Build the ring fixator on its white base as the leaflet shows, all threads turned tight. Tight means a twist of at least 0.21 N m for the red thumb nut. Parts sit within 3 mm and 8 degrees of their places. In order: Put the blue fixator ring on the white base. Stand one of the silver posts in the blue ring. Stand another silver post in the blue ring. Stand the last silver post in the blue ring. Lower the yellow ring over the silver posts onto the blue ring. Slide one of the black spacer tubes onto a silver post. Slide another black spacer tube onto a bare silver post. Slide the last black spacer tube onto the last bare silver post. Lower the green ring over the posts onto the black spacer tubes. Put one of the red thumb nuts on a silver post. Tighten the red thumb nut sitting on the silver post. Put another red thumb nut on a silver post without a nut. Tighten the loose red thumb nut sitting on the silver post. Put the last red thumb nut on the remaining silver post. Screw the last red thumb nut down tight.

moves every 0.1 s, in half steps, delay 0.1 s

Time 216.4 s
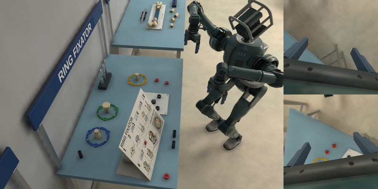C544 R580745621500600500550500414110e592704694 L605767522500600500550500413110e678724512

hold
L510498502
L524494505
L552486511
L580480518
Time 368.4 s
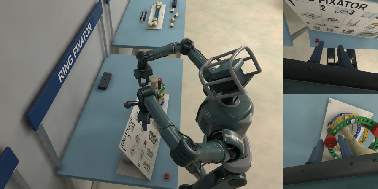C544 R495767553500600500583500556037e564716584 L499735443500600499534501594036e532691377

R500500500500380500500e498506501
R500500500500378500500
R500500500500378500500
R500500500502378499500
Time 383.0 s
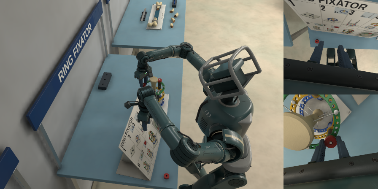C544 R495768553500600500415500447028e563723585 L499735443500600499534501594036e533691377

R500500500500622500500e502490499
R500500500501622502500
R500500500501622502500
R500500500500622500500
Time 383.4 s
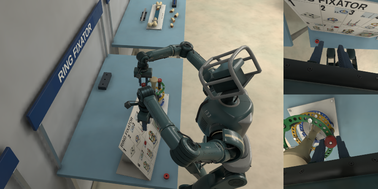C544 R495768553500600500405500532028e563721585 L499735443500600499534501594036e532691377

R500500500500622503500e500488497
R500500500501622502500
R500500500501622502500
R500500500501622502500
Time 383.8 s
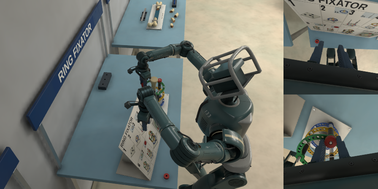C544 R495768553500600500466500594028e563720585 L499735443500600499534501594036e532691377

R500500500501622502500e503486497
R500500500501622502500
R500500500501622502500
R500500500501622502500
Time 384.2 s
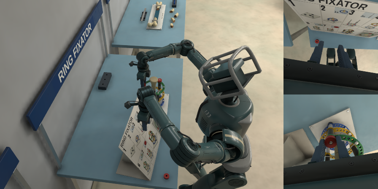C544 R495768553500600500552500586028e563718584 L499735443500600499534501594036e533691377

R500500500500622500500
R500500500500622500500e502486496
R500500500500622500500
R500500500500622500500
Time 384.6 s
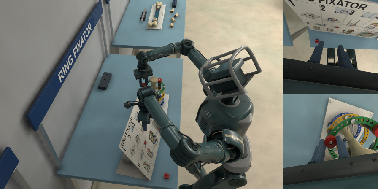C544 R495768553500600500599500514028e564715584 L499735443500600499534501594036e533691377

R500500500501622502500
R500500500501622502500
R500500500500606500510e502486496
R500500500500524500509
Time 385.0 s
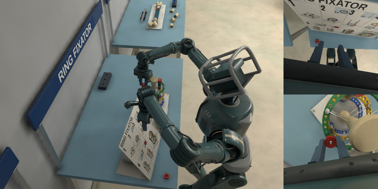C544 R495768553501600500575499434030e564713583 L499735443500600499534501594036e533691377

R500500500500434500500
R500502500500390500500
R498500501500380500500
R500500500500378500500
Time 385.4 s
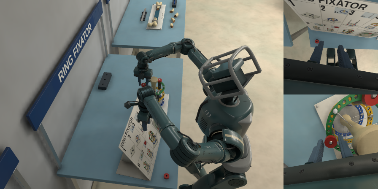C544 R495768553500600500600500493037e564716584 L499735443500600499534501594036e532691377

R500500500500380500500e498506501
R500500500500380500500
R500500500500380500500
R500500500500380500500
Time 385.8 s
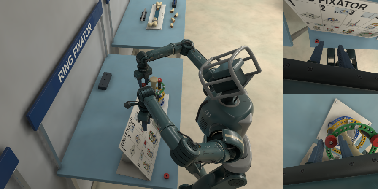C544 R495768553500600500561500579037e563718585 L499735443500600499534501594036e532691377

R500500500500380500500
R500500500502378499500e497504500
R500500500502378499500
R500500500499380498500
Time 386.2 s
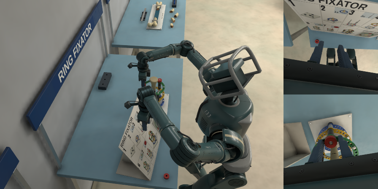C544 R495768553500600501488499599037e563719585 L499735443500600499534501594036e532691377

R500502500499380498500
R500500500500380500500e501504502
R500500500500378500500
R500500500500380500500
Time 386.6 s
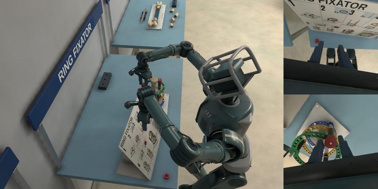C544 R495768553500600500415500553037e563721585 L499735443500600499534501594036e532691377

R500500500500380500500
R500500500500380500500
R500500500502378499500e496502498
R500502500502378499500
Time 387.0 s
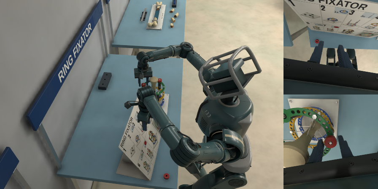C544 R495768553500600500405500468037e563723586 L499735443500600499534501594036e533691377

R500498500499380498500
R500500500499380498500
R500500500500388500500e500500500
R500500500500428500500
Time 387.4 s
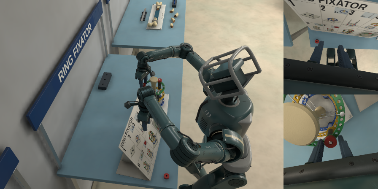C544 R495768553500600500462500407037e562724586 L499735443500600499534501594036e533691377

hold
R500500500500496500500
hold
R500502500500508500463
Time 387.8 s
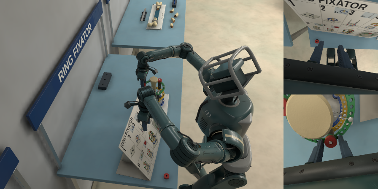C544 R495768553500600500473499404037e563724586 L499735443500600499534501594036e533691377

R500500500500546500500
R500500500500586500500
R500500500500606500500
R500500500500612500500
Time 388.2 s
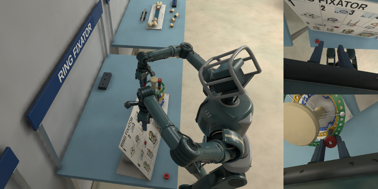C544 R495768553500600500429500429029e563724586 L499735443500600499534501594036e533691377

R500500500500612500500e502490499
R500500500500610500500
R500500500500610500500
R500500500500612500500
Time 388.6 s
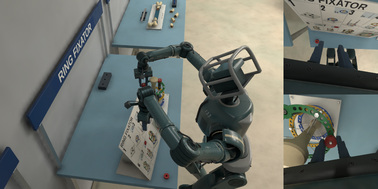C544 R495768553500600500400500503029e563722585 L499735443500600499534501594036e532691377

R499500498501612502500
R499500498501612502500e500488497
R499500498500612500500
R500500500501612502500
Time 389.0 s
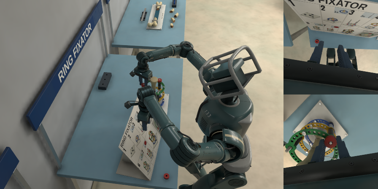C544 R495768553500600500434500575029e563720585 L499735443500600499534501594036e532691377

R500500500501612502500
R500500500501612502500e504490499
R500500500501612502500
R500500500501612502500
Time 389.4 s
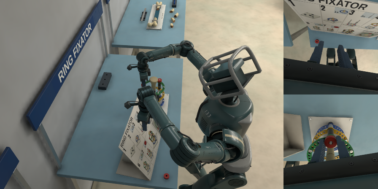C544 R495768553500600500510500600029e563719585 L499735443500600499534501594036e532691377

R500500500500612500500
R500500500500612500500e499488496
R500500500500612500500
R500500500501606502500
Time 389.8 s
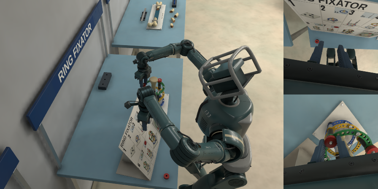C544 R495768553500600500579500562029e564717584 L499735443500600499534501594036e533691377

R500500500500568500500
R500500500500526500500
hold
hold
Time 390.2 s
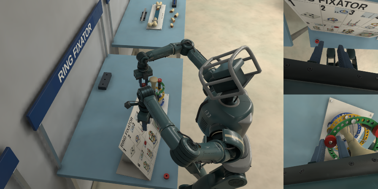C544 R495768553500600500593500536028e564717584 L499735443500600499534501594036e533691377

hold
hold
hold
R498502501
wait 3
R498502501500536500500
R498502501500570500500
R500502500500584500500e503488497
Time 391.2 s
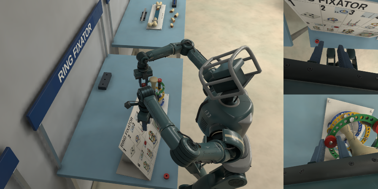C544 R495769553500600500599500513030e564717584 L499735443500600499534501594036e532691377

R500500500500582500500
R499500498500582500500
R500500500500580500500
R500500500501550502500
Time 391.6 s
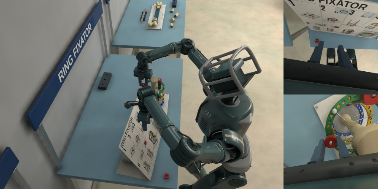C544 R495769553500600500590499456029e564715584 L499735443500600499534501594036e533691377

R500500500500520500500
R500500500500504500500
hold
R500500500500502500500
R500500500500516500500
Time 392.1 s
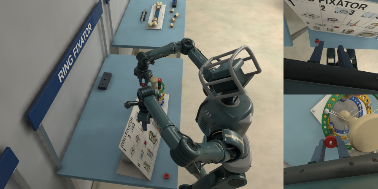C544 R495769553500600500585500448028e564714584 L499735443500600499534501594036e532691377

R500500500500530500500
R500500500500524500500
R500500500500512500500
hold
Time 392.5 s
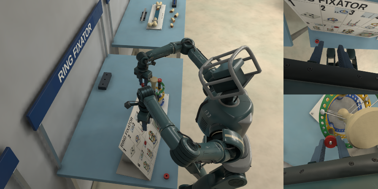C544 R495769553500600500577500436028e564714584 L499735443500600499534501594036e533691377

hold
R500500500500502500510 L489500496
R500498500500502500509 L474502494
R500484500 L453504488
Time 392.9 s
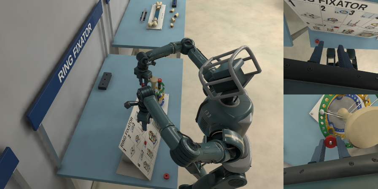C544 R495769553500600500577500436038e564714584 L496735442500600499534501594036e532692377

R500466500 L440504482
R503438495500496500500 L447504484
R507416486502488499500e501462483 L464502489
R515412474502468499500 L482500494
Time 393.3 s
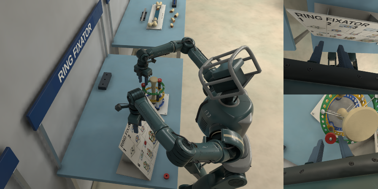C544 R496757552500600500579500439037e564709582 L486736439500600500534500594036e529694379

R523422462503448497512
R531442447506440498500
R537458432506438498500
R544478418506434498500
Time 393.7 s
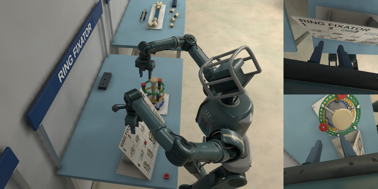C544 R501744543501600503595500470049e564703578 L485736439500600499534500594036e528694379

R547494410507430499500
R549506406507428499500
R548512405506428500500e484484475
R543518403506428500500
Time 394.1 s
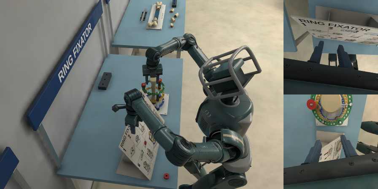C544 R511743524498600509598500522049e561700574 L485736439500600499534501594036e528694379

R538522400505426503500
R530528399505426503500
R525530400504428502500
R520534397503428503500
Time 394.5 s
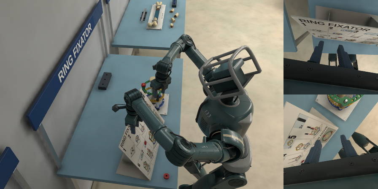C544 R520749500490599510567499574049e553699564 L485736439500600499534501594036e528694379

R514538396502426506500
R509542396502426506500
R504544397502428506500
R499544396501428507500e459518430
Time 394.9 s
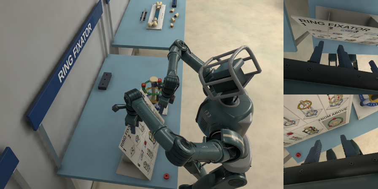C544 R522756481483598505525499597049e543701550 L485736439500600499534501594036e528694379

R499546396498428507500e463522432
R499548396498428507500
R499548396498426507500
R499548396498426507500
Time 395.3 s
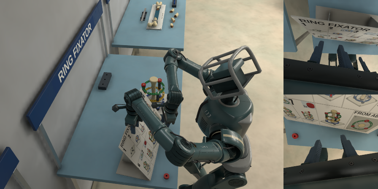C544 R522766458478597494472499596049e535707535 L485736439500600499534501594036e528694379

R500548398497426505500
R500552398495426504500
R501554402494428505500
R501562405494428505500
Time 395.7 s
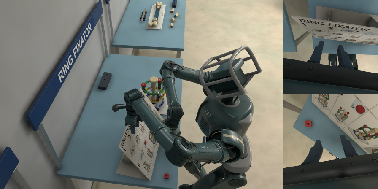C544 R523777436482596480426500567049e530718521 L485736439500600499534501594036e528694379

R502568409495428504500
R502572419494428502500
R503570432493434501500
R501558452494450500500
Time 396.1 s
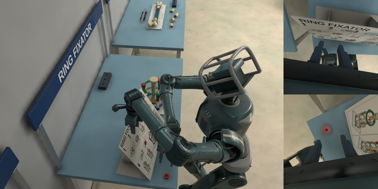C544 R524791418493595469402500520049e529733509 L485736439500600500534500594036e528694379

R500540472497468500500
R498520488498486501500
hold
hold
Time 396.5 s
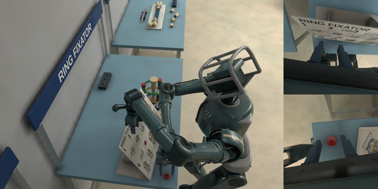C544 R525798412500594466400500500049e529737505 L485736439500600500534500594036e528694379

hold
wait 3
L502500499
hold
hold
